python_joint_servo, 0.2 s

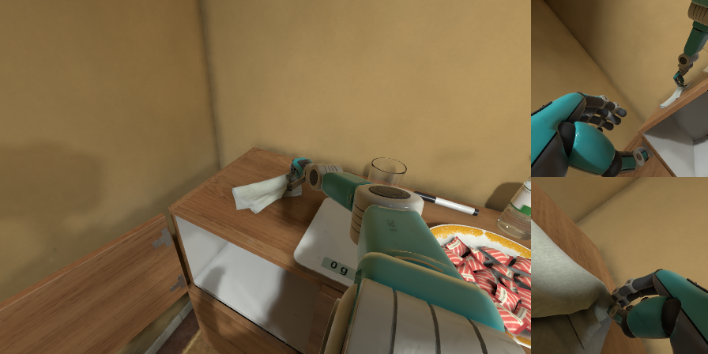R joints 4 74 -3 45 92 -5 -11, 305 -604 821, 38 -37 -85, 63 -57 53, 0, tips 8 32 79, 14 38 82, 2 40 82, -8 34 81, -18 36 72. L joints 52 55 -77 118 7 19 58, 290 -10 860, 8 -82 -56, -26 52 -81, 34, tips 10 -9 82, 14 -53 83, 2 -53 83, -8 -54 80, -18 -55 72. Torso joints 269. Head -60 33. Camera 98 -79 1179, 42 -72 -55, -87 -50 0
right.servo_j([0.062, 1.291, -0.050, 0.790, 1.606, -0.088, -0.184])
right.gripper.move(0.000)
right.move_thumb(0.008, 0.032, 0.079)
right.move_index(0.014, 0.038, 0.082)
right.move_middle(0.002, 0.040, 0.082)
right.move_ring(-0.008, 0.034, 0.081)
right.move_little(-0.018, 0.036, 0.072)
left.servo_j([0.913, 0.967, -1.350, 2.054, 0.124, 0.334, 1.011])
left.gripper.move(0.034)
left.move_thumb(0.010, -0.009, 0.082)
left.move_index(0.014, -0.053, 0.083)
left.move_middle(0.002, -0.053, 0.083)
left.move_ring(-0.008, -0.054, 0.080)
left.move_little(-0.018, -0.055, 0.072)
torso.move(0.269)
head.move(-1.046, 0.576)

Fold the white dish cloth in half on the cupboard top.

right.servo_j([-0.089, 1.270, 0.115, 0.877, 1.141, -0.098, 0.257])
right.move_thumb(0.012, 0.041, 0.074)
right.move_index(0.013, 0.030, 0.079)
right.move_middle(0.003, 0.036, 0.081)
right.move_ring(-0.008, 0.035, 0.081)
left.servo_j([0.912, 0.966, -1.350, 2.052, 0.123, 0.335, 1.011])
left.gripper.move(0.035)
left.move_ring(-0.008, -0.053, 0.080)
